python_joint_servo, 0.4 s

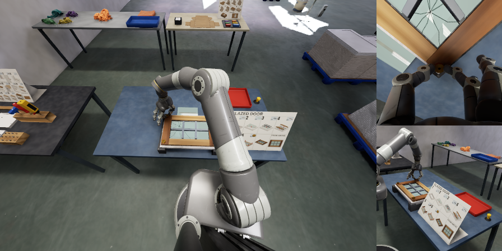R joints -26 55 25 76 -42 63 -100, 556 441 921, 0 0 -100, -77 64 0, 18, tips 0 -22 175, 30 95 176, 0 20 178, -30 94 177. Torso joints 824. Base. Head 11 57. Camera 9 171 1680, 53 10 -84, 19 -98 0
arm.servo_j([-0.462, 0.966, 0.434, 1.328, -0.738, 1.102, -1.751])
arm.gripper.move(0.018)
arm.move_thumb(0.000, -0.022, 0.175)
arm.move_index(0.030, 0.095, 0.176)
arm.move_middle(0.000, 0.020, 0.178)
arm.move_ring(-0.030, 0.094, 0.177)
torso.move(0.824)
base.move(0.000, 0.000, 0.000)
head.move(0.194, 0.996)

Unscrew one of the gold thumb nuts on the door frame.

arm.servo_j([-0.417, 0.984, 0.512, 1.330, -0.825, 1.124, -2.198])
arm.gripper.move(0.022)
arm.move_thumb(0.000, -0.024, 0.176)
arm.move_index(0.030, 0.096, 0.176)
arm.move_middle(0.000, 0.022, 0.178)
head.move(0.193, 0.996)
